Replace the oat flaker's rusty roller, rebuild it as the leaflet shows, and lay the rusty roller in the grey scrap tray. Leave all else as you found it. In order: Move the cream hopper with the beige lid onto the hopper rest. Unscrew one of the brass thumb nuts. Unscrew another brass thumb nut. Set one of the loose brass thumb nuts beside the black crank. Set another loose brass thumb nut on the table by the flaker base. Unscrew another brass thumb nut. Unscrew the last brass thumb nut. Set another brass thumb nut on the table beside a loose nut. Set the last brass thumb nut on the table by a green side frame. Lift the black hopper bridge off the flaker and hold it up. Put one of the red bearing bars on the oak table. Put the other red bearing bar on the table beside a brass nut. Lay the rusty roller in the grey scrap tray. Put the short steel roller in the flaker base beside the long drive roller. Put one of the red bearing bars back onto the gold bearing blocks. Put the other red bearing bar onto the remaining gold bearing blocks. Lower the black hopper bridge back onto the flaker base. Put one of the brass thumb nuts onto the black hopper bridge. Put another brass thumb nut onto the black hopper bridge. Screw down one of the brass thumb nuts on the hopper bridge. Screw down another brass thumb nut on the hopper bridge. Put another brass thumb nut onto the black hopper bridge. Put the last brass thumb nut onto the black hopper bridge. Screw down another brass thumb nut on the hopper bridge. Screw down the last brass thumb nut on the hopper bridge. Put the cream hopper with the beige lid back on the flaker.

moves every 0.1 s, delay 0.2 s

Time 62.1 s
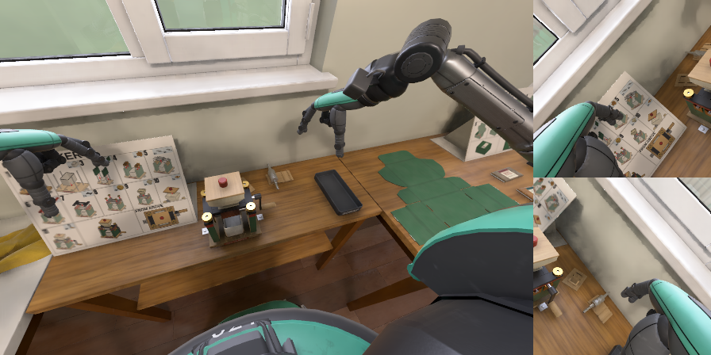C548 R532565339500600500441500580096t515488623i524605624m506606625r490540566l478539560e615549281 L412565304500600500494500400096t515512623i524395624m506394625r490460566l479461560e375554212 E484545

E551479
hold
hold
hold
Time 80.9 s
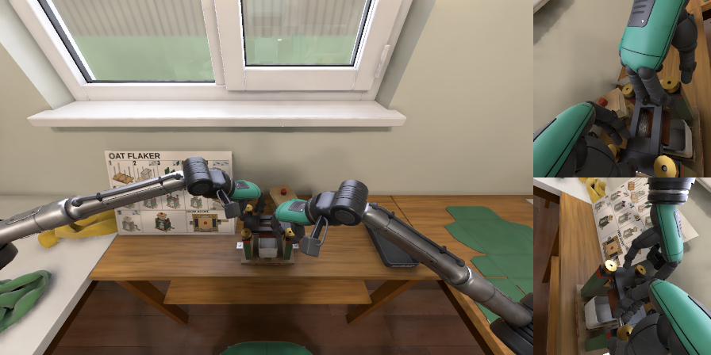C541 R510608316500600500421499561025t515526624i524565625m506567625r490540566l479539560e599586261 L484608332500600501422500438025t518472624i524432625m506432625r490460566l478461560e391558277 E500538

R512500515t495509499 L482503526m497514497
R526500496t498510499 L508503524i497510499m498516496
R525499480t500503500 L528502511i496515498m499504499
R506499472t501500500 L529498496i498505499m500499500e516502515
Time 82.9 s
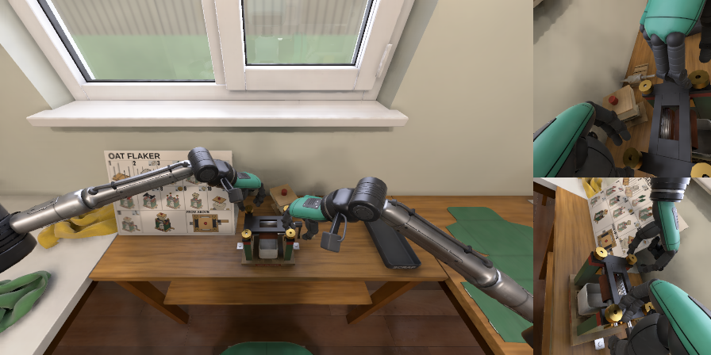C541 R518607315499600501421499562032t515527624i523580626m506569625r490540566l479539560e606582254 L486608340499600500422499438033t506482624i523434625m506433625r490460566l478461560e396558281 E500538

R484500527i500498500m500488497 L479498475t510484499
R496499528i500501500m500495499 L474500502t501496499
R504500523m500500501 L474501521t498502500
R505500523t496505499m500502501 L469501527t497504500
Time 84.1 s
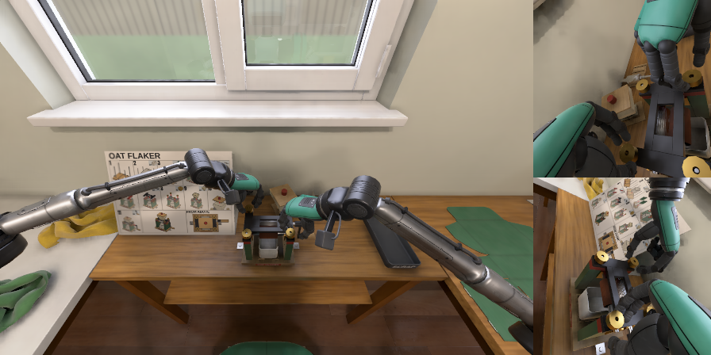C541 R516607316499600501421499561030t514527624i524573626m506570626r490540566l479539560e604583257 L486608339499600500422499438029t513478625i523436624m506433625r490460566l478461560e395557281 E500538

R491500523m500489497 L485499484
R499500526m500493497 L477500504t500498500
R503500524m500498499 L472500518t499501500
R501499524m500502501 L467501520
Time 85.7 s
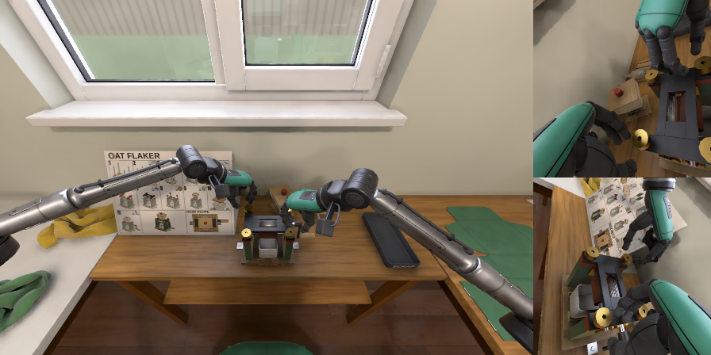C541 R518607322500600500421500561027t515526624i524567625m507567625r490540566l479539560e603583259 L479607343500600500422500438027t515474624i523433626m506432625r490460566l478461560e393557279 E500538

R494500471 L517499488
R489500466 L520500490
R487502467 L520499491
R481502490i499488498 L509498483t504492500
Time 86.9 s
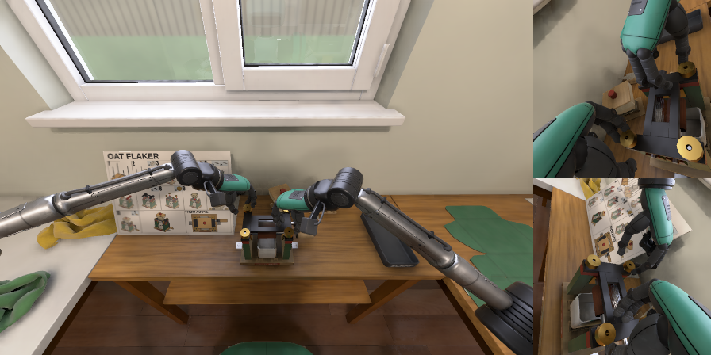C541 R512608324500600500421500561030t515522625i523568626m507567625r490540566l479539560e597585263 L477607339500600500421500438033t515474624i526421627m506431625r490460566l478461560e389556275 E500538

R496499471 L525498490i500503499
R490500466 L522499491i501499500
R492501469499500499500 L519500493i501497501
R491502491t500499500i500496499m500492498 L507499486t501494500
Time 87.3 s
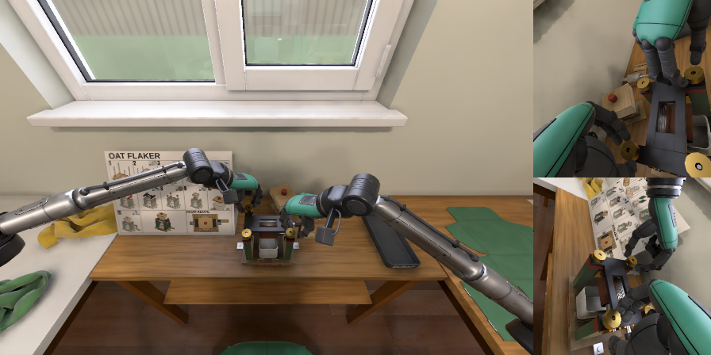C541 R516607316499600501421499561030t515527624i524572626m506570626r490540566l479539560e604583256 L485608339500600500422500438029t513478625i523435624m506433625r490460566l478461560e395557281 E500538

R490502517m499490497 L491499480t500493499
R495500527m499493498 L480500494t500497500
R501499525 L477501512t500500499
R502499523i500501500m500501500 L488500516t500501500
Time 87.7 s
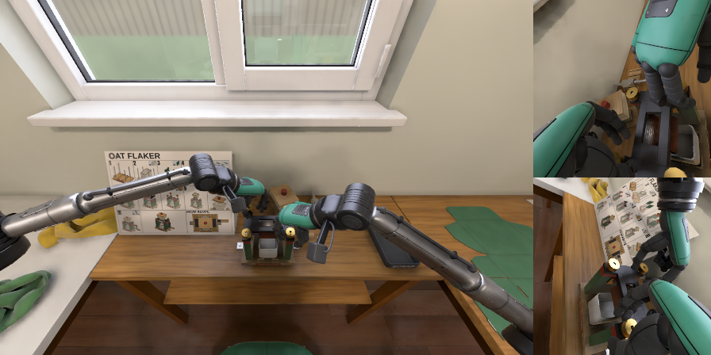C541 R512608313500600500421500561027t515526624i524567625m507569625r490540566l479539560e601585258 L487607334500600500422500438026t515474625i524433625m506433625r490460566l478461560e394557280 E500538

R502499523m500502501 L500501511
R512500510t498507499 L504501505i499502500m500504498
R522500496t500506499 Lm500501499
R512499481t500502500
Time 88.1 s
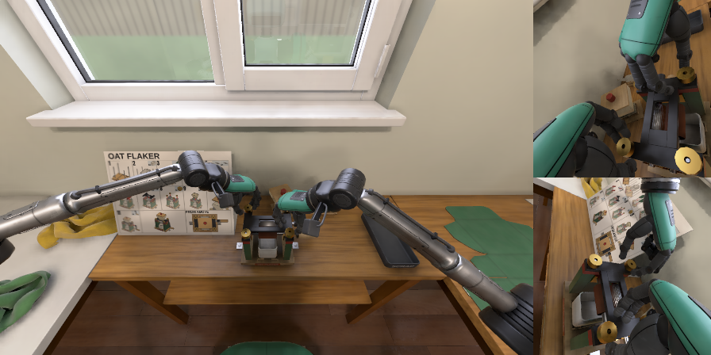C541 R513608323500600500421501561030t515522625i524568625m506567625r490540566l479539560e598585263 L482608338500600500422500438027t515474624i524432625m506432626r490460566l478461560e392557278 E500538

R495499471t501500500 Lm500499501
R489500466
R490501467t500499500i500494499
R488502487i499492499
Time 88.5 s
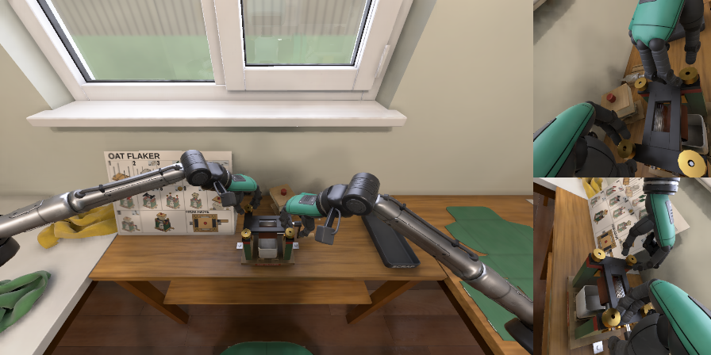C541 R517607318500600501421500561028t515527624i523573626m506567625r490540566l479539560e603583258 L483608338500600500422500438026t515474624i524433625m506433625r490460566l478461560e393557279 E500538

R487501512i500497500m501486497
R494499524i500500501m500488496
R502499525i500501500m500496498
R503500523m500501500
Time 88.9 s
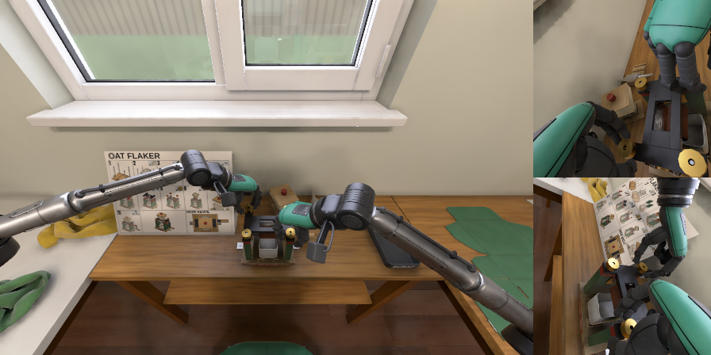C541 R512608314500600500421500561027t515526624i523567625m506569626r490540566l479539560e601585258 L483608338500600500422500438027t515474624i524433625m506432626r490460566l478461560e393557279 E500538

R503500523 L500500501
R511499510t498507499m500503501
R521499496t500506500
R512500481t500501500
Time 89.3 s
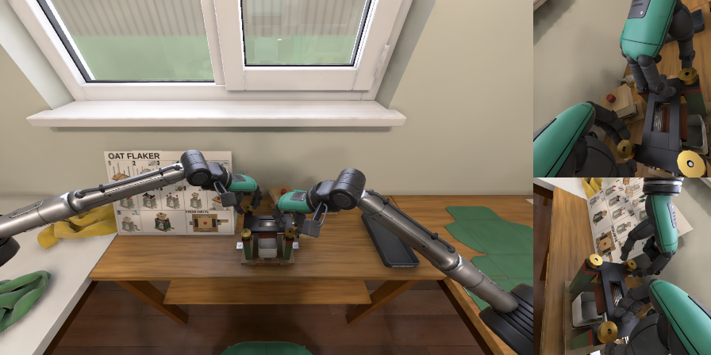C541 R513608323500600500421501561030t515522625i523568625m506566625r490540566l479539560e598585263 L483608338500600500422500438027t515474624i524433625m506432626r490460566l478461560e393557279 E500538

R495500472
R489500466
R490501467
R489501488i500493499m501494499
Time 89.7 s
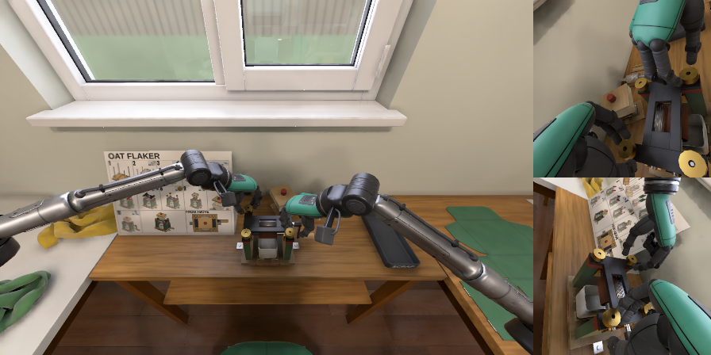C541 R517607318500600501421500561029t515526624i523573626m506568625r490540566l479539560e603583258 L483608338500600500422500438027t515474624i524433625m506432626r490460566l478461560e393557279 E500538

R488500513i500498500m501487497
R495500525m500488497
R502500525m500496499
R503500523m500501500
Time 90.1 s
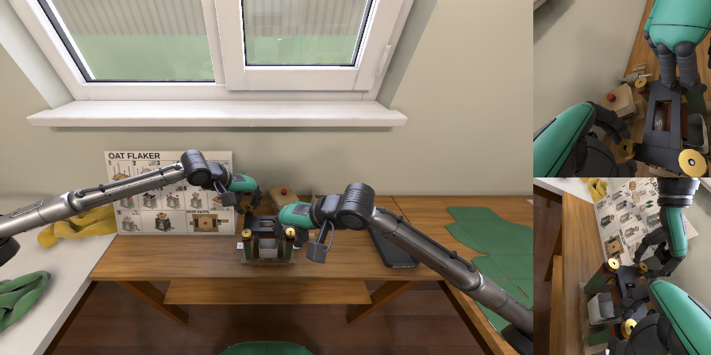C541 R512608314500600500421500561027t515526624i524567625m506569626r490540566l479539560e601585259 L483608338500600500422500438027t515474624i524433625m506432626r490460566l478461560e393557279 E500538

R503499523m500503501
R511499510t498507499
R521499495t500505500
R512500481t500501500
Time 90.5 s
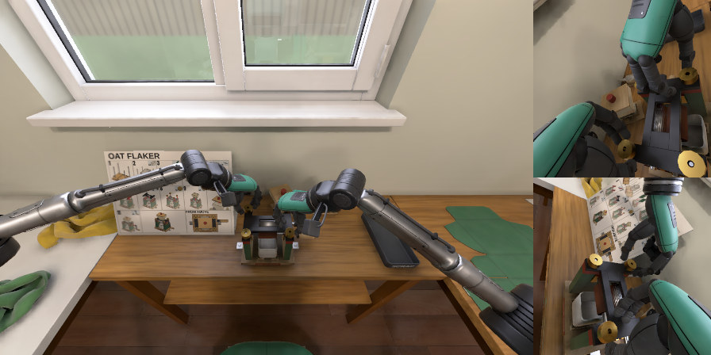C541 R513608324500600500421500561028t515524625i524567625m506567625r490540566l479539560e599584262 L483608338500600500422500438027t515474624i524433625m506432626r490460566l478461560e393557279 E500538

R495500475e503504488
R487500485
R488500496
R493500502i500496499
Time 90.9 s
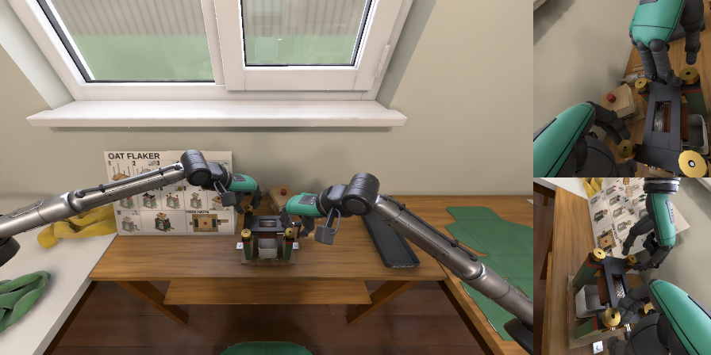C541 R517608318500600501421500561028t515526624i523572626m506567625r490540566l479539560e603584258 L483608338500600500422500438027t515474624i524433625m506432626r490460566l478461560e393557279 E500538

Ri500499500
hold
Ri500501500
Rt500503500i500497500m500497500 Lt500498500i500503500m500503500
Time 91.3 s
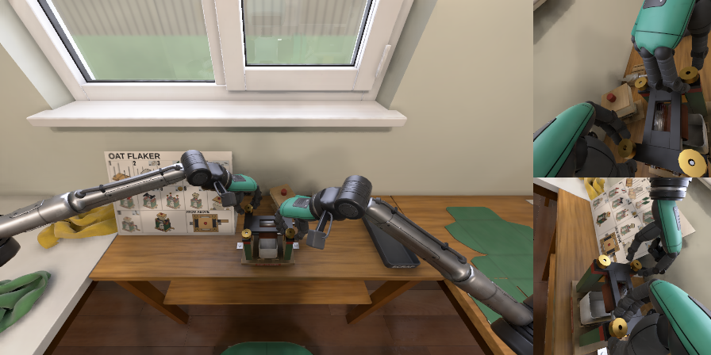C541 R514608317500600500421500561026t515526624i524567625m506568625r490540566l479539560e601585259 L483608338500600500422500438027t515474624i524433625m506432626r490460566l478461560e393557279 E500538

Rt500505500i500494500m500495500 Lt500495500i500505500m500505500
Ri500495500m500495500 Li500505500m500506500
Rt501500500i500494500m500495500 Lt500496500i500501500m500506500
Rt500499500i500499500m500495500 Lt500501500i500499500m500506500
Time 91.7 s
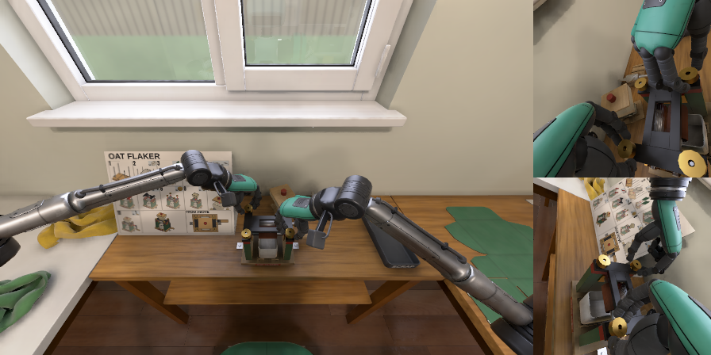C541 R514608317500600500421500561023t515527625i524565626m506565625r490540566l479539560e601585259 L483608338500600500422500438023t515472624i524435626m506435626r490460566l478461560e393557279 E500538

Rt500503499i500498499m500499499 Lt501493498i499505499m500503498r500500499l500500499
Rt501512497i499495498m500497498r500500498l500500499 Lt501486496i499509498m500505497r500500497l500500497
Rt502519495i499492497m500495497r500500497l500500497 Lt501488497i499508498m500504497l501500497
R500499500500499500500t502516496 L500500499500498500500t501488497i499508498m500505498r500500497
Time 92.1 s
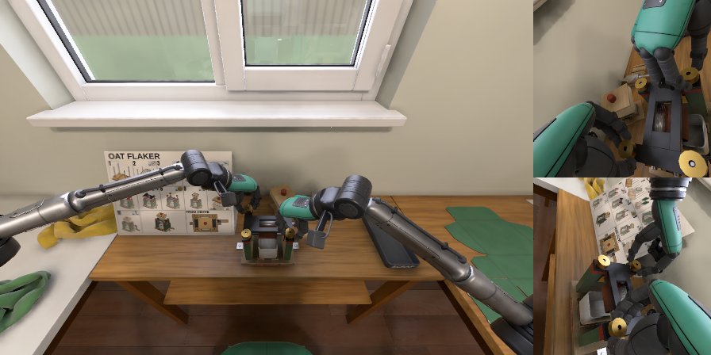C541 R514608317500600500421500561020t515527625i524563626m506561626r490540566l479539560e601585259 L483608338500600500422500438019t515471624i524435626m506438626r490460566l478461560e393557279 E500538

R500499500500492501500r500500497l501500497 L500499499500492500500t501487496r500500497l501499498
R500498500500485501500i498492498r500500497l501501498 L500499500500485500500l501500498
R500497500500482500500l501501498 L500498500500482500500i499508497m500506497r500500497l500500498
R500497499500481500500t500514496r500500497l500500498 L500498499500481500500t502486496i498509497m500507497r500500497l500500498
